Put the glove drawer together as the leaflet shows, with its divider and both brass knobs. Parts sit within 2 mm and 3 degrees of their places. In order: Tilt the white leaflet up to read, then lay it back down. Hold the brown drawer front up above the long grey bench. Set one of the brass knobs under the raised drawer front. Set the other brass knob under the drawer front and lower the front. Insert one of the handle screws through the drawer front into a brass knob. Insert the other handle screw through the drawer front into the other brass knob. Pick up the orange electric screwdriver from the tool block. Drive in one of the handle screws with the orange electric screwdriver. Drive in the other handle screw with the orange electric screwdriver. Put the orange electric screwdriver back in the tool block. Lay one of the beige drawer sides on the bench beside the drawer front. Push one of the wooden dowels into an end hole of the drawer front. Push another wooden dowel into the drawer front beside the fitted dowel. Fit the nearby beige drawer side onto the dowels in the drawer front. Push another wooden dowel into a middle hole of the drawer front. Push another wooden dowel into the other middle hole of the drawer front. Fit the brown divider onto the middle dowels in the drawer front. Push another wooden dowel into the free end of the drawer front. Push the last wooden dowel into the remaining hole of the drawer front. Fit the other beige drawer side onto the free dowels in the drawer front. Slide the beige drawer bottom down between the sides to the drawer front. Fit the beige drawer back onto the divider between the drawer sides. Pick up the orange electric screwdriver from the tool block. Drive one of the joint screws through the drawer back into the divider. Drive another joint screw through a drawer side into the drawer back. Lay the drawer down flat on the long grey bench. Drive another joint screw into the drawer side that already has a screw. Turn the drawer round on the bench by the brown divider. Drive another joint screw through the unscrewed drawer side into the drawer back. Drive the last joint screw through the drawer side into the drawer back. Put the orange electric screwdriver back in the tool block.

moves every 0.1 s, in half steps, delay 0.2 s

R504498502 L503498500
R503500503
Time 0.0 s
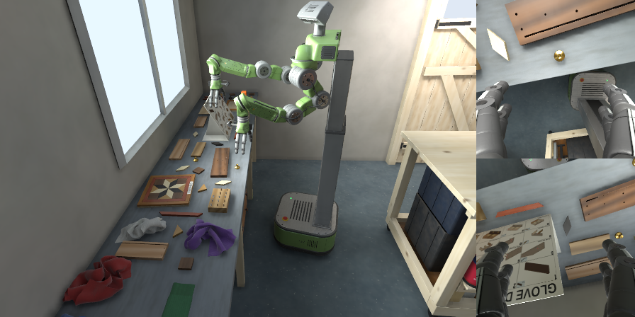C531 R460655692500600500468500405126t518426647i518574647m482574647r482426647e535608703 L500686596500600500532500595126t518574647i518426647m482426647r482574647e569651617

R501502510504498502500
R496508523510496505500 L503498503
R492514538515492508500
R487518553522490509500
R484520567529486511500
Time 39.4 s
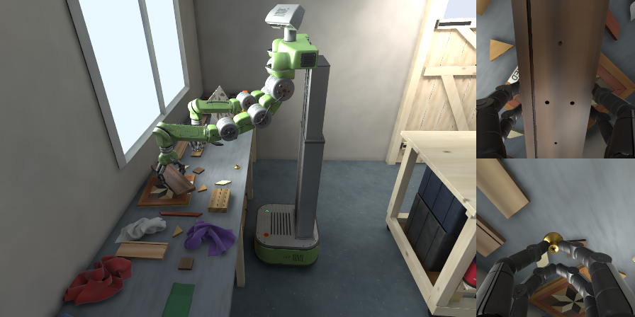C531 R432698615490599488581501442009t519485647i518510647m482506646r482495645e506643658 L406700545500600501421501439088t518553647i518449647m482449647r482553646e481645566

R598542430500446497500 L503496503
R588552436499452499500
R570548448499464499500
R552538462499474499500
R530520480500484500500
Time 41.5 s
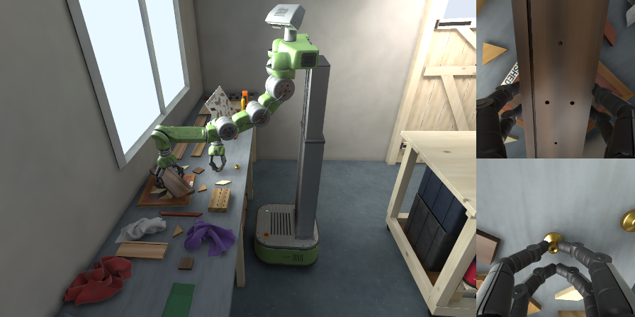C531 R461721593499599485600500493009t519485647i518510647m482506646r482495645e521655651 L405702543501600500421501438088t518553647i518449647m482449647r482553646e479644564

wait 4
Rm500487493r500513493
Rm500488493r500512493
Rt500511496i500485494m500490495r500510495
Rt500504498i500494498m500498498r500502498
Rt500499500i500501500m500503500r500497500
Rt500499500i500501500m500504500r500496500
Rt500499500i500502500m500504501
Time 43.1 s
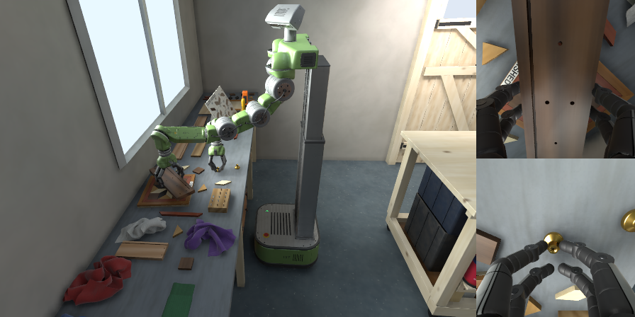C531 R461721593499599485600500493017t519481647i518514647m482512646r482489646e521655651 L405702543501600500421501438088t518553647i518449647m482449647r482553646e479644564

hold
Rr500498501
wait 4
R503496503
R504484504
R504468504
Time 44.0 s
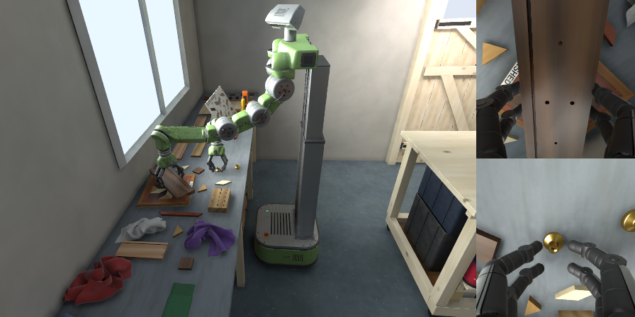C531 R461721593499599485600500493034t519475646i518525646m482525646r482475647e521655651 L405702543501600500421501438088t518553647i518449647m482449647r482553646e479644564

R504454504
R506446503
R503448503
R501456501
R501474501
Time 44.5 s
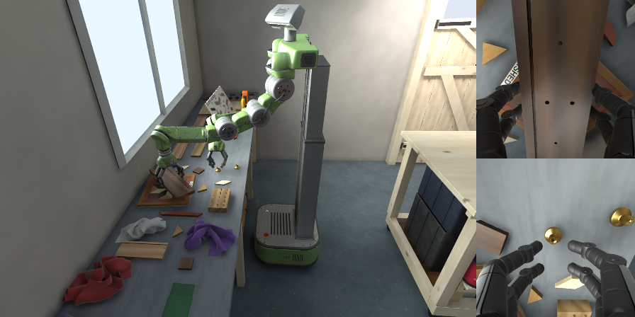C531 R461712593498599485600501493034t519475646i518525646m482525646r482475647e522653652 L405702543501600500421501438088t518553647i518449647m482449647r482553646e479644564

hold
hold
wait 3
R503498500
Lt500472497i499547490m499548490r499448489
hold
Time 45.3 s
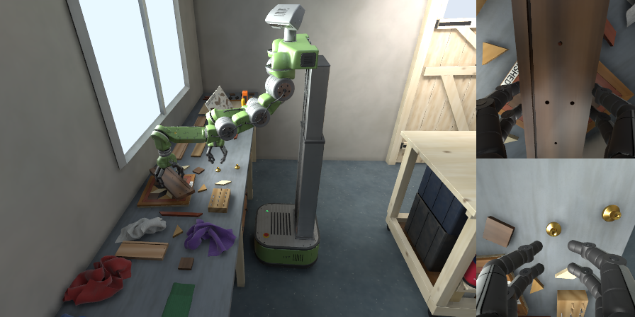C531 R461707593499599485600500493034t519475646i518525646m482525646r482475647e522651652 L405702543501600500421501438088t518553647i518449647m482449647r482553646e479644564

Lt500472498r499449490
hold
R513488505499498499500t500501500i500499500m500499500r500502499 Lt500473498i499546491m499547491r499450490
R529470508496492498500t500505499i500493499m500494499r500508498
R551456513493486501500t500501500i500499500m500499500r500502500
R577452518489480500500t500504499i500494499m500493499r500507499
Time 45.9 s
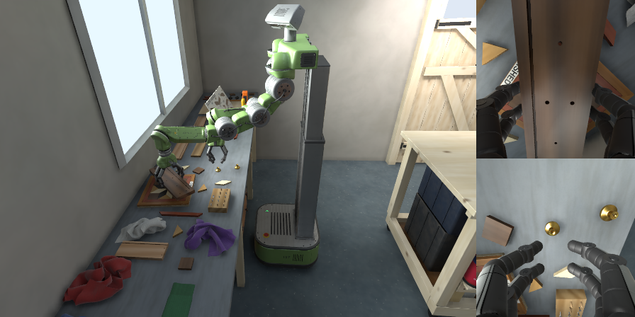C531 R462705593499599484600500494033t519475646i518524646m482525646r482476646e522650652 L405702543501600500421501438088t518553647i518449647m482449647r482553646e479644564

R594464521487476498500t500499501i500502501m500501501r500498501
R597490524486474500500
R583512521487478498500
R560524517490484495500i500501500
R536524510494490497500
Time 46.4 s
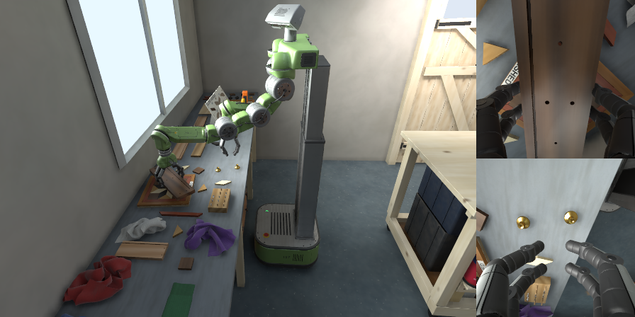C531 R482698597502597474599501513029t519477647i518522647m482522647r482478646e536653662 L405702543501600500421501438088t518553647i518449647m482449647r482553646e479644564

R518514505
R507504502499498499500
hold
hold
R507526502
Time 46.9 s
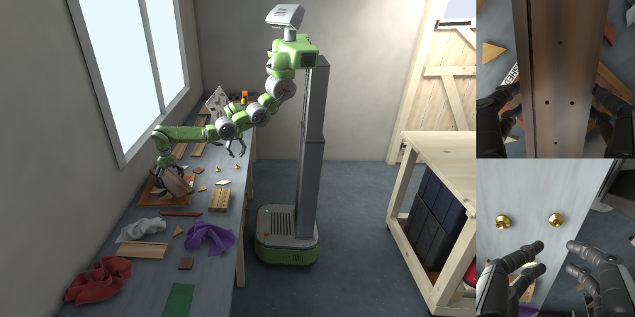C531 R489702599506595471598500519030t519477647i518523647m482523647r482478647e542656668 L405702543501600500421501438088t518553647i518449647m482449647r482553646e479643564

R508556500
R507570502
R503564500
R503556503
R503544503
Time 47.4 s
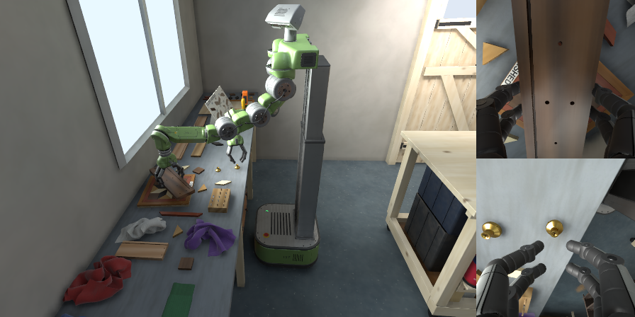C531 R489713598506595471598499519030t519477647i518523647m482523647r482478647e543660668 L405702543501600500421501438088t518553647i518449647m482449647r482553646e479644564

R503522503500500503500
R504506502
hold
hold
Rt500504500i500497500m500497500r500503500
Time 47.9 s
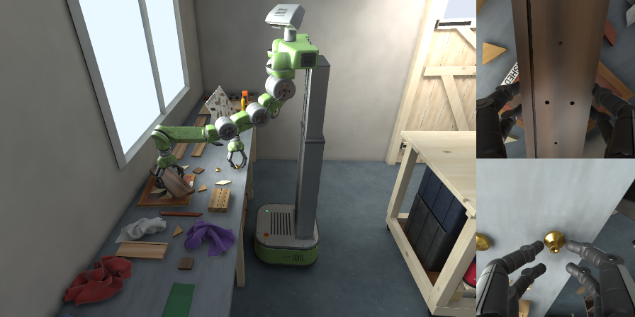C531 R490720598505596471598500519030t519477647i518523647m482523647r482478647e544663669 L405702543501600500421501438088t518553647i518449647m482449647r482553646e479644564

Rt500506500i500495500m500495500r500505500
Rt500506500i500495500m500495500r500505500
Rt500506500i500495500m500494500r500505500
Rt500506500i500495500m500495500r500505500
Rt500506500i500495500m500494500r500505500
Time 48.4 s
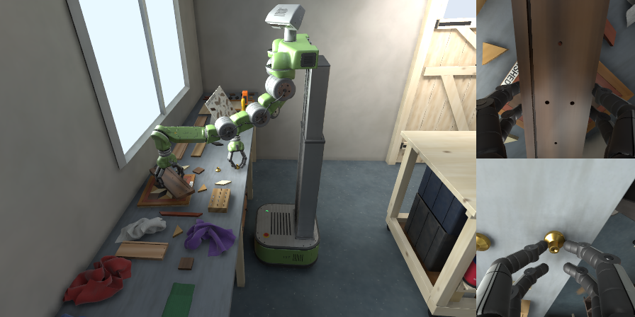C531 R490720598505596471598500519019t519483647i518518647m482518647r482482647e544663669 L405702543501600500421501438088t518553647i518449647m482449647r482553646e479644564

Rt500501500i500495500m500494500r500505500
R501500501i500494500m500494500r500505500
Ri500493499m500494500r500505500
Ri500493499m500494500r500505500
Ri500492499r500505500
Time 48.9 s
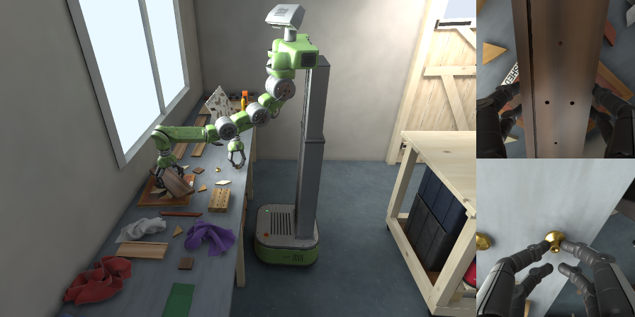C531 R490720598505596471598500519013t519485648i518515648m482510647r482489647e544663669 L405702543501600500421501438088t518553647i518449647m482449647r482553646e479644564

Rr500505500
Ri500492499
Rt500504499i500495498m500496499r500503499
Rt500509496i500489495m500490495r500509495
Rt500513495i500483492m500484492r500515492
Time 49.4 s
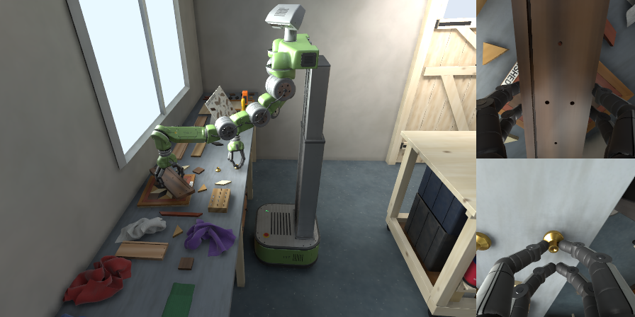C531 R490720598506596471598500519012t519484648i518512648m482507648r482493648e543663669 L405702543501600500421501438088t518553647i518449647m482449647r482553646e479643564

R503500503t500515494i500479490m500481490r500518491
R503484503t500512495i500483492m500484492r500515493
R503466503t500510496i500485494m500487494r500512494
R501442501t500511495i500484493m500486493r500514493
R501430504t500508496i500488495m500489495r500510495
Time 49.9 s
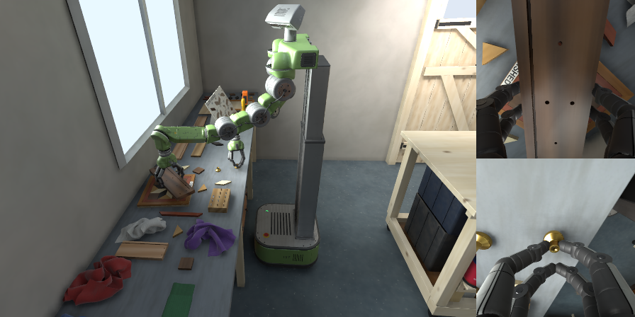C531 R489718599505596471598500519009t519486647i518511647m482505647r482494647e544663669 L405702543501600500421501438088t518553647i518449647m482449647r482553646e479644564

R488424519t500507497i500489496m500490496r500509496
R473426539t500509497i500487495m500489495r500511495
R457434562t500510496i500486494m500487494r500512494
R444450580t500512495i500484493m500485492r500514493
R436486587t500513495i500482492m500484492r500516492
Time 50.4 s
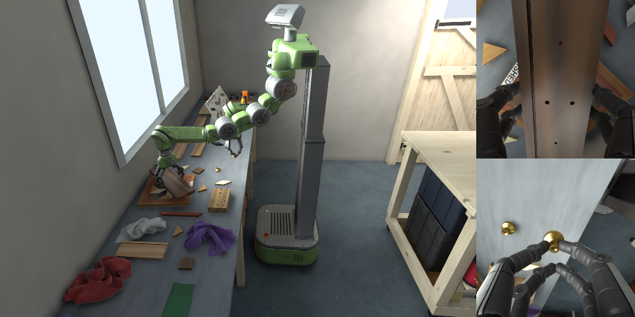C531 R486700604505595471598501519009t519486647i518511647m482505647r482494647e542657669 L405702543501600500421501438088t518553647i518449647m482449647r482553646e479644564

R438520586t500514494i500481491m500482490r500517491
R448546576m500482491
R457552565
R470546550
R479532536
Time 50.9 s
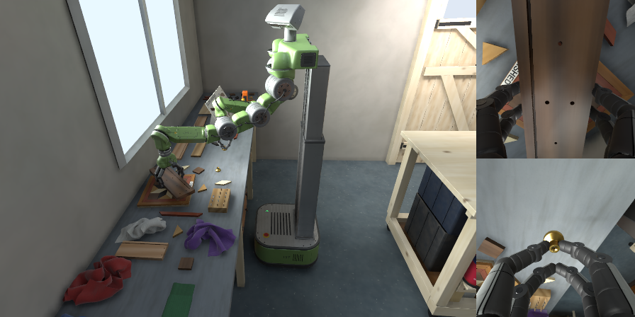C531 R470702624506595471598500519009t519486647i518511647m482505647r482494646e537656672 L405702543501600500421501438088t518553647i518449647m482449647r482553646e479644564

R491516520
hold
hold
hold
R503524500
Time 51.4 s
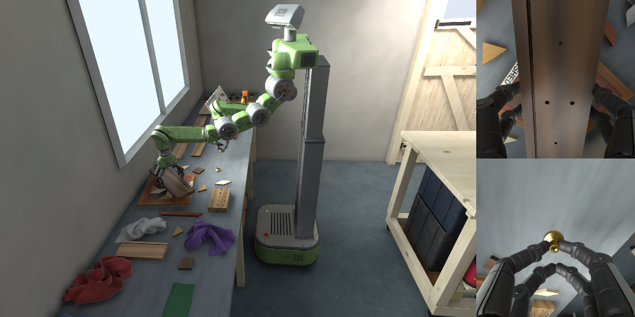C531 R466708630506596471598500519009t519486647i518511647m482505647r482494646e535658674 L405702543501600500421501438088t518553647i518449647m482449647r482553646e479644564

R504548502 Li499546491m499546491r499450491
R504552502
R503538503 Li499546491m499547491r499450490
R503528503 Li499546491m499547491r499449490
R503522503
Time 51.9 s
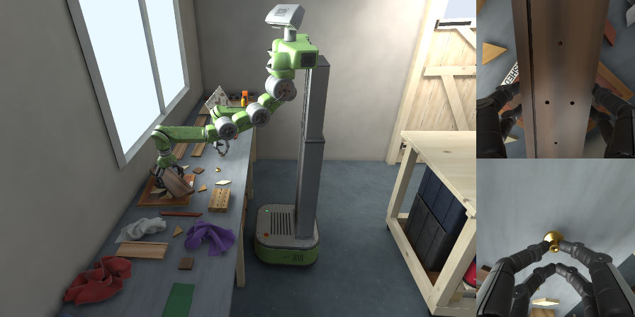C531 R466717630506596471598500519009t519486647i518511647m482505647r482494646e536661674 L405702543501600500421501438088t518553647i518449647m482449647r482553646e479644564

R503510500
hold
hold
R503506503
R501498501
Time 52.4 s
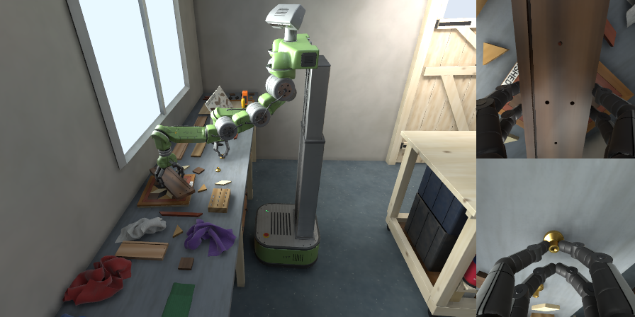C531 R466720630505596471598501519009t519486647i518511647m482505647r482494646e536663674 L405702543500600500421500438088t518553647i518449647m482449647r482553646e479644564

hold
Li499546491m499547491r499449490
Li499546491m499547491r499449490
Li499546491m499547491r499449490
Rt500509497i500487495m500488495r500511495 Li499546491m499547491r499449490
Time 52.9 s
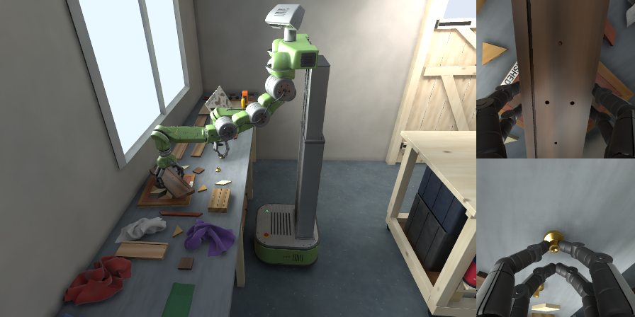C531 R466720630506596471598500519009t519486647i518511647m482505647r482494646e536663674 L405702543501600500421501438088t518553647i518449647m482449647r482553646e479644564

Rt500502499i500497499m500497499r500503499 Li499546491m499547491r499449490
Rt500499500i500501500m500501500r500498500 Li499546491m499547491r499449490
Rt500499500i500502500m500502500r500498500 Li499546491m499547491r499449490
Rt500498500i500502500m500503500r500497500 Li499546491m499547491r499449490
Rt500498500i500502500 Li499546491m499547491r499449490
Rt500494500i500506500m500509500r500491500 Li499546491m499547491r499449490
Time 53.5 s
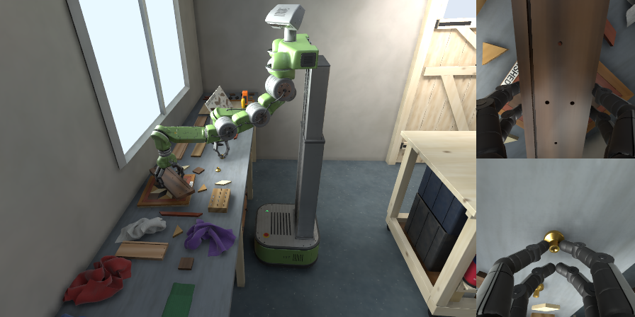C531 R466720630505596471598500519013t519484647i518513647m482507647r482492647e536663674 L405702543501600500421501438088t518553647i518449647m482449647r482553646e479644564

Rt500489499i500511499m500516499r500485499 Li499546491m499547491r499449490
Rt500491499m500515499 Li499546491m499547491r499449490
Rt500497500r500491500 Li499546491m499547491r499449490
Rt500501500i500503500 Li499546491m499547491r499449490
Lt501473498i499546491m499547491r499449490
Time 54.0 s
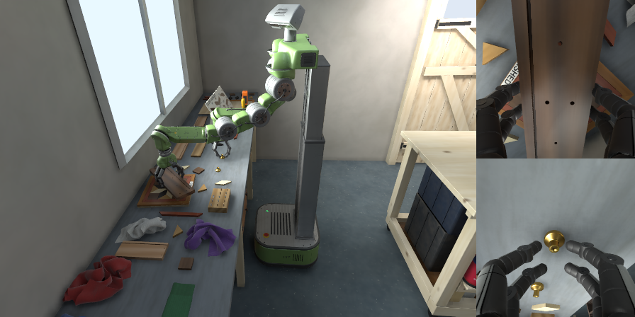C531 R466720630505596471598500519034t519473647i518523646m482522646r482478646e536663674 L405702543501600500421501438088t518553647i518449647m482449647r482553646e479644564

Li499546491m499547491r499449490
Li499546491m499547491r499449490
Li499546491m499547491r499449490
Li499547491m499547491r499449490
R503496503 Li499547491m499547491r499449490
R503482503 Lt500473498i499547491m499547491r499449490
R504464502 Li499547491m499547491r499449490
R504450502
R504446502
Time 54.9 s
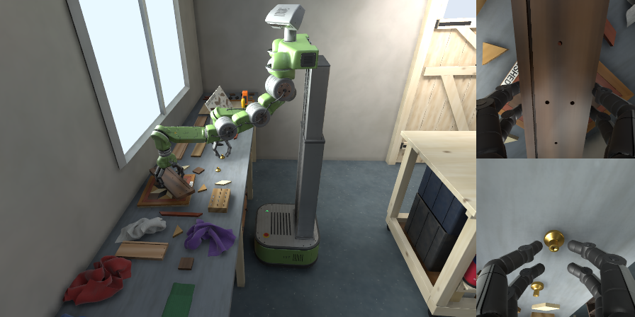C531 R466719630505596471598500519034t519475647i518525646m482525646r482476647e536662674 L405702543501600500421501438088t519553647i518449647m482449647r482553646e479644564

R503450503
R503462503
R501480501
hold
hold
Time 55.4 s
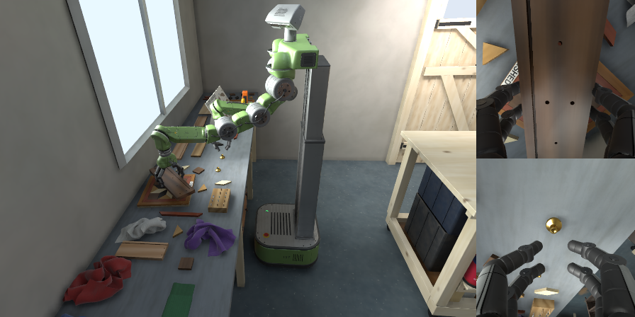C531 R466707630505596471598501519034t519475647i518525646m482525646r482476647e536658674 L405702543501600500421501438088t519553647i518449647m482449647r482553646e479644564

hold
R489482521506506500500 L520484528501508499500
R473466544511514500500 L538476555502516496500
R455458569517520501500 L557470581502524496500
R445462587520526501500 L569470594503530494500
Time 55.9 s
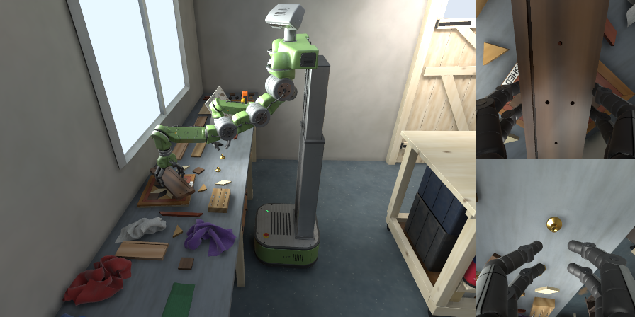C531 R465705631505596472598500518034t519475647i518525646m482525646r482476647e535657674 L406701544501600501420501439088t519553647i518449647m482449647r482553646e480644565

R435470600523530501500 L580476603503534494500
R433482604524532502500 L586486606502534496500
R438498597523530501500 L589494606502532496500
R445514587518526499500 L589500606502532496500
R457522568514520500500 L589504606503532497500
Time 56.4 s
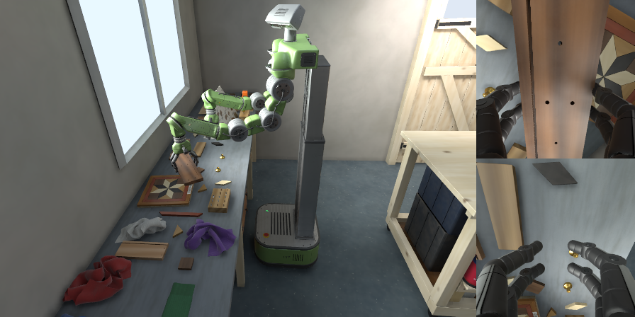C531 R450697654501599489600499495034t519475647i518525646m482525646r482476647e524650675 L424696567504600501408504462088t519553647i518449647m482449647r482553646e496653577

R472522549510514502500 L589510606501532499500
R488514525507508502500 L587516607503534500500
L584522605501534501500
L582526596501530501500
L575530586500526503500
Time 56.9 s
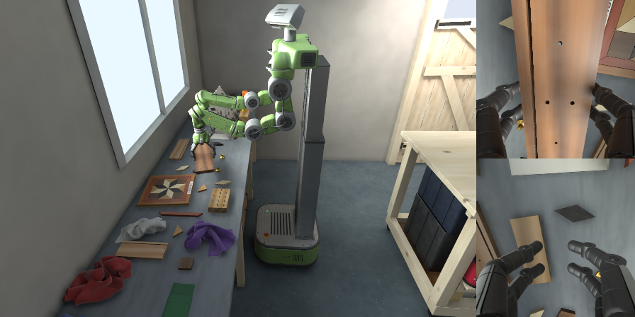C531 R439702670501600500598499478034t519475647i518525646m482525646r482475647e515650677 L445698594504600500401504489088t519553647i518449647m482449647r482553646e517658586

L560526567503520503500
L544520549501516501500
L525510526
hold
Le511458495
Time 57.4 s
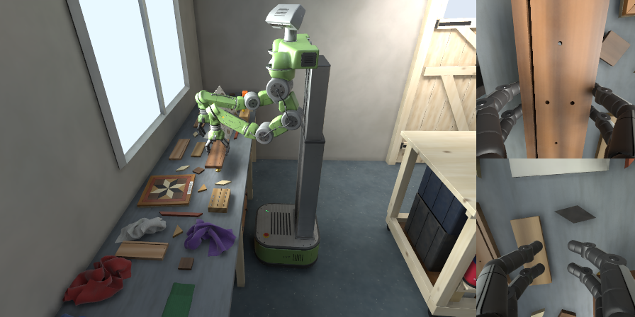C531 R440702670500600500598500478034t519475647i518525646m482525646r482475647e515650677 L462704614500600499401500511088t519553647i518449647m482449647r482553646e531665589

L503496500
Le511458495
L503496500501500501500
hold
R501498499
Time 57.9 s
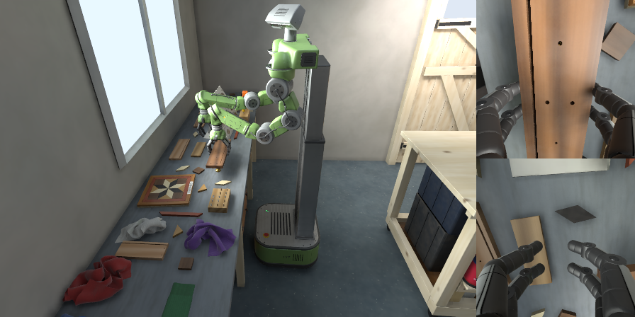C531 R439702670500600500598500478034t519475647i518525646m482525646r482475647e516650677 L463705615501600500401501512088t519553647i518449647m482449647r482553646e531665589

hold
hold
hold
L503522500
L503546500e506516497
L503550500
